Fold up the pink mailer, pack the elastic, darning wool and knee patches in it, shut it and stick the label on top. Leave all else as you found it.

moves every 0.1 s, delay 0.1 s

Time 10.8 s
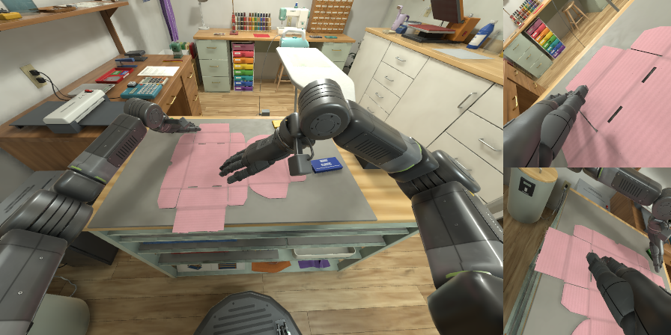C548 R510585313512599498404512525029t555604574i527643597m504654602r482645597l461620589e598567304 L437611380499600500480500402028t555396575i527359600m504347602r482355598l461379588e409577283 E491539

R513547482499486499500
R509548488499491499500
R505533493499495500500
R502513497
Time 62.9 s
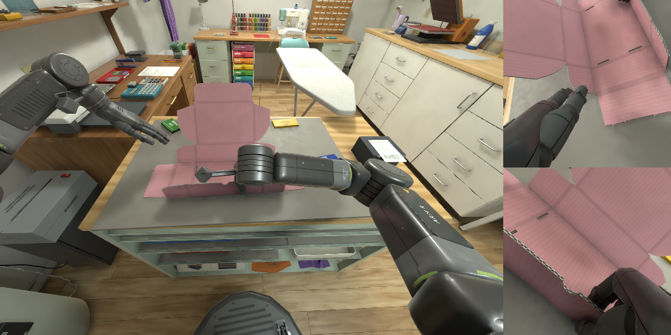C548 R497609325501600492482508598000t516540623i521552625m505552624r488550622l472551609e578577310 L408591355473595487414470459029t555396574i527357597m504347602r482355598l461379588e396551279 E491539

L523529512l500501500e514511509
L514529493e489516492
L506521478l499498497e472515480
Rm499492495r502494497 L502506466500498499500l499496495
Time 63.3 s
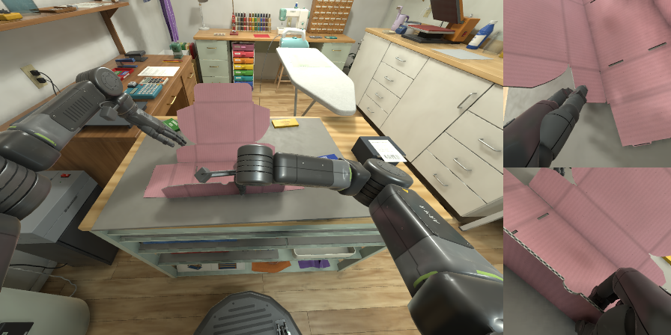C548 R497609325501600492482508598000t516540623i520552624m505552624r487550622l472551609e578577310 L417601361472595487414469459029t555396574i527357596m504347602r482355598l461381590e403555284 E491539

L506496459500497499500i502500500
L514488459500497500500
L522487463500497500500i502500501
L530490468499497500500
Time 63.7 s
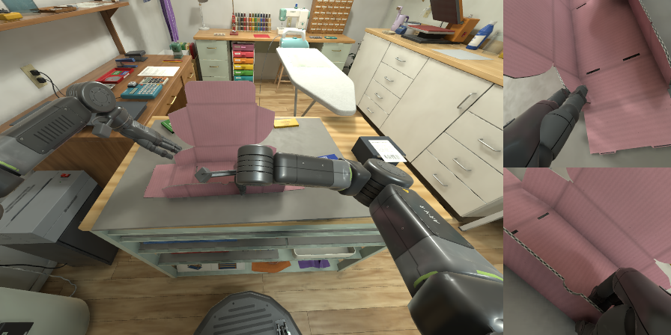C548 R497609325501600492482508598000t516540623i520552624m503552624r488550621l472551609e578577310 L419602347473595487415470456029t555396574i526356596m504347602r482355598l461380589e389558272 E491539

L536494472499496500500i502501502e492498491
L540498478499496500500i502500500e498498498
L542502484500497499500e504500505
L544506492500497499500i500499499
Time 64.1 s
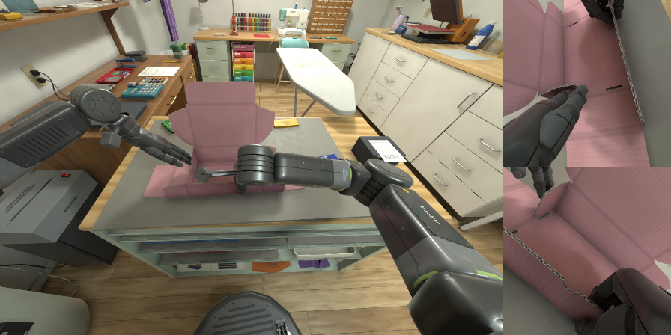C548 R497609325501600492482508598000t516540623i520552625m503552624r488550621l472551609e578577310 L432599336473595485418470451029t555396574i527357598m503348603r482355598l461380588e385557268 E491539

L545508498500497500500m501498498
L544509505500497500500m501498498
L540510508500498500500i499500499r500503502
L526507507i499500500
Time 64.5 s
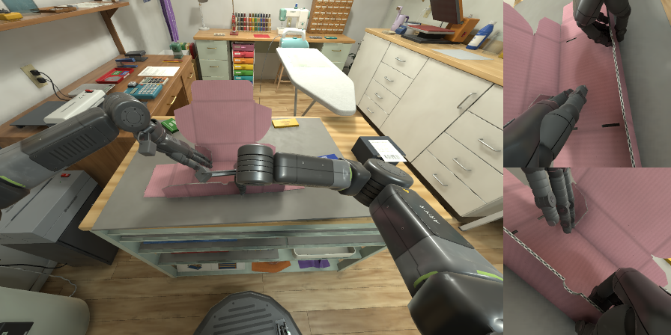C548 R497609325501600492482508598000t516540623i520552625m503552623r488550621l472551609e578577310 L447602334474595484420470448030t555396574i527356597m504347602r482355598l461379588e391559274 E491539

R502506499m502492496r501495498 L512503503500499500500m500501501r500501500
Lr500497497
L498496499r500498498
L487483496500501500500i500500499r499498498
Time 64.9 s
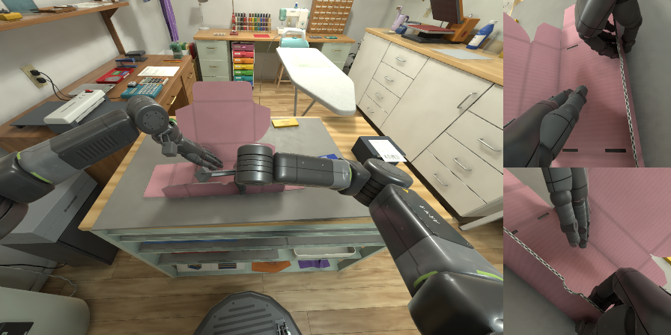C548 R497609325501600492482508598000t516540623i520552625m504552624r488550622l472551609e578577310 L456604336475595484421470447030t555396574i526356597m505347602r483357599l461379588e395560278 E491539

L475469492500502500500l499498496
L468460491500502500500i501500500e482481484
L467460489500503499500r499500500e482481483
L467471480501505498500i500500501l500498497
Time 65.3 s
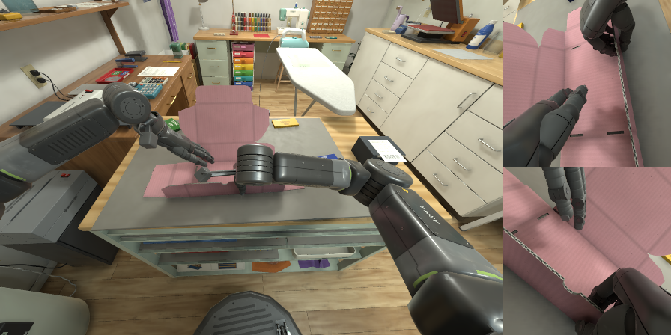C548 R497609325501600492482508598000t516540623i520552625m505552624r488550622l472551609e578577310 L448595334475595484420470448030t555396574i527356596m505347602r482355597l460379588e390556274 E491539

L466488468502506496500
L467502460502507495500
L471509456502507495500i500499498
L479512453502505496500
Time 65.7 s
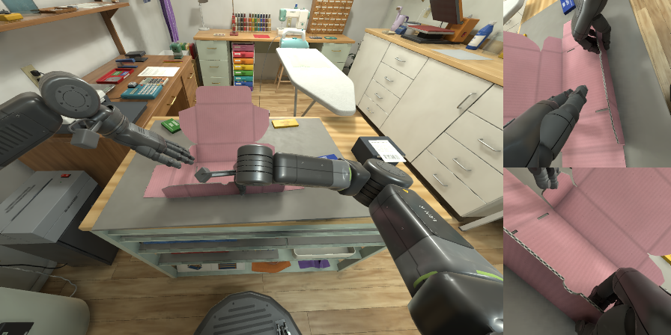C548 R497609326501600492482508598000t516540623i520552625m505552624r488550622l472551609e578577310 L435589324478597489415476454030t555396574i527356597m505347602r482355597l461379588e379555260 E491539

L488513451502501496500
L501512451501496497500i500499498
L513513453500492498500i500499498
L519521461500491499500i500498497
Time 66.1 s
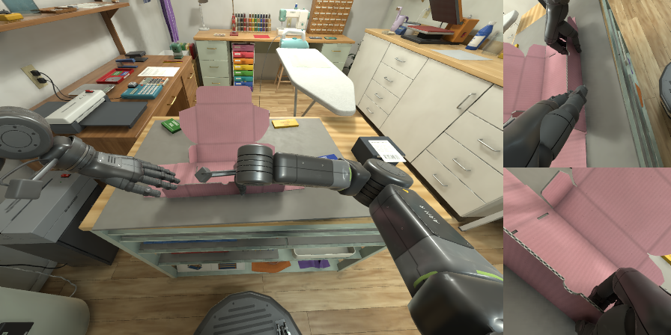C548 R497609326501600492482508598000t516540623i520552625m505552624r488550622l472551609e578577310 L429594305483598493412482455029t555396574i527358599m505347602r482355597l461379588e370557240 E491539

L516529472500492500500i500498497e495501479
L505532494499497500500
L492528515499502500500
L482517534499509500500
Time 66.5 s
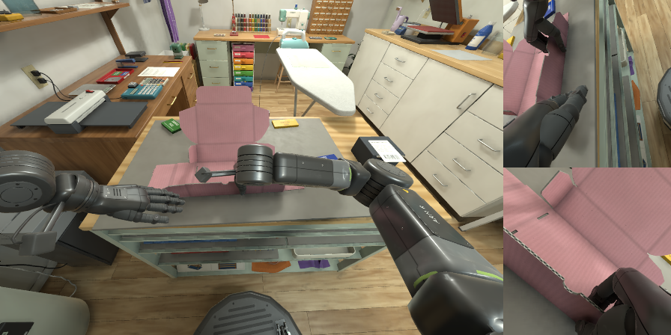C547 R497609326501600492482508598000t516541623i520553625m505552624r488550622l472551609e578577311 L435604294484598491417482447028t555396574i526359600m505347602r482355597l461379588e368558232 E491539

L477506543500513500500
L481499548500516500500
L487499550501517500500
L500499551501518500500e521504548
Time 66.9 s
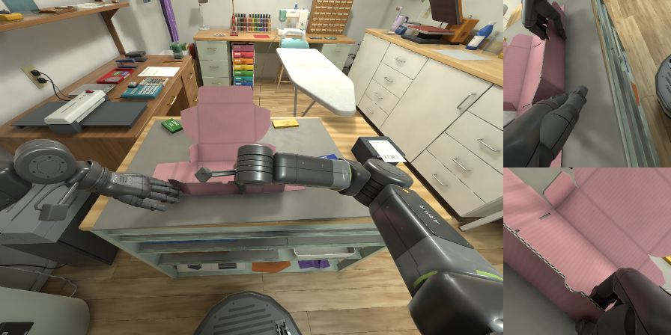C548 R497609326501600492482508598000t516541623i520553625m505552624r488550622l472551609e578577310 L427608309484598493410482461028t555396574i526359600m505347602r484355598l461379588e371562241 E491539

L512499549501519501500
L526498543500520501500m499499499
L534499535500520501500m499498498
L538499522500520500500m499498497
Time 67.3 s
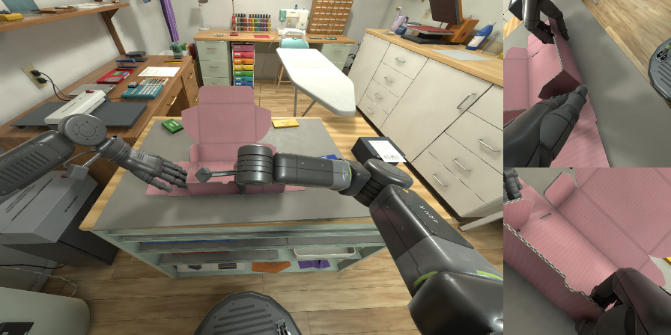C548 R497609326501600492482508598000t516541623i520553625m505552624r488550622l472551609e578577310 L429609328482598497403482485028t555396574i526359600m505348604r482355597l461379588e381563261 E491539

L536499511501519500500i500499498
L524499504501512500500i501497496m500500499
Li501496495m500500501
Lt499498498i502496494m500500501
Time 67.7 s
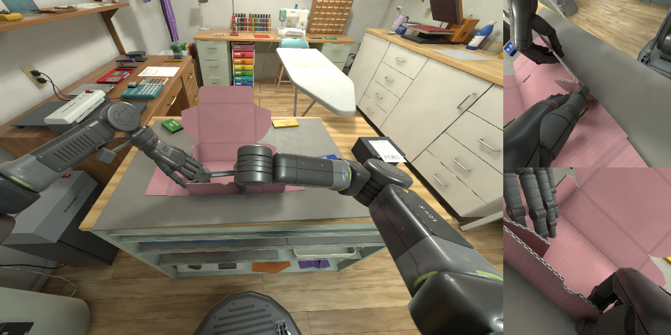C548 R497609326501600492482508598000t516541623i520553625m505552624r488550622l472551609e578577310 L441609334482598502402482508029t557398575i526360602m504346601r482355597l461379588e390564273 E491539

L503496498i502496493l500501501
L497479499500495501500t497497498i502496493l499498497
L488461500500491501500i501496493e492480496
L475457496500490499500t495497498i501496493e485479488
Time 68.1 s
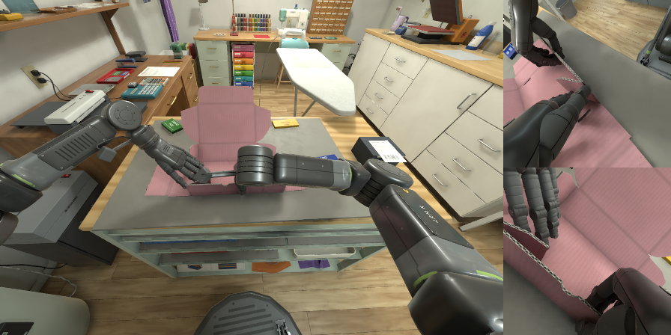C548 R497609325502600492482508598000t516540623i520553624m505552624r488549622l472551609e578577310 L442608335483598502402483510031t559399576i527359600m504347602r482355597l461380589e391564273 E491539

L467467491500492498500t497499499i501497493
L474482492500495498500t500500501i500500498
Lt501501501i500498497
L499499499i499501502
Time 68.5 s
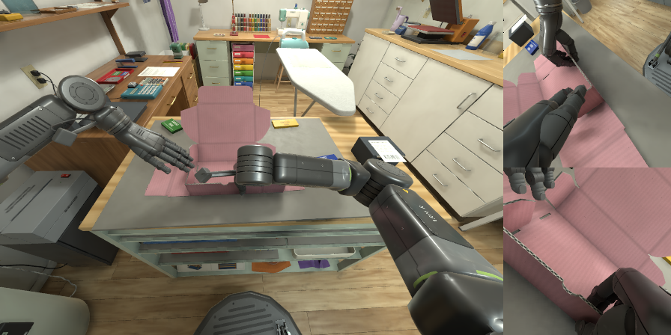C548 R497609326501600492482508598000t516541623i520553625m505552624r488550622l472551609e578577310 L431593333485599500401485498029t554395574i527356595m504346602r482355597l460379588e385558267 E491539

hold
hold
L480501493500499498500
Rt503535480i499480490r500495497 L460504486500498495500
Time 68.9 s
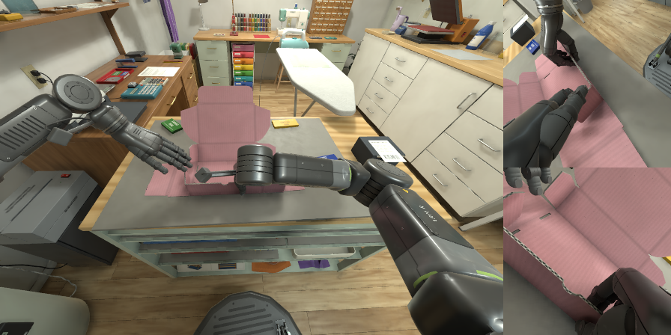C548 R497609326501600492482508598000t516540623i520553625m505552624r488550622l472551609e578577310 L430593332485599500401485498030t555396575i527356596m504346602r482355597l460379588e384558267 E491539

L446508482500497493500
L446511483500498492500
L447515485500498492500e484505471
L449518487500498491500e488505476
